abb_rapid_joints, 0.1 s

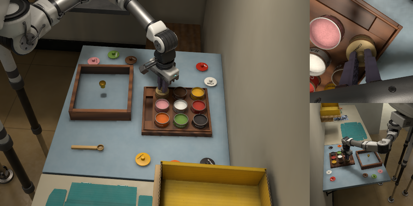R joints -47 99 100 107 84 78 86, 723 -46 63, -1 -1 -100, -59 81 0, 12. Torso joints 659. Base. Camera 573 -955 1026, 9 65 -75, 99 -11 2
MoveAbsJ [-47.0,98.7,99.9,106.6,83.9,78.0,86.0], vmax, fine, tool0;
g_MoveTo 12.3;
Set_torso [658.9];
Set_base [0.0,0.0,0.0];

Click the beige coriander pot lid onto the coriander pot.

g_MoveTo 36.3;
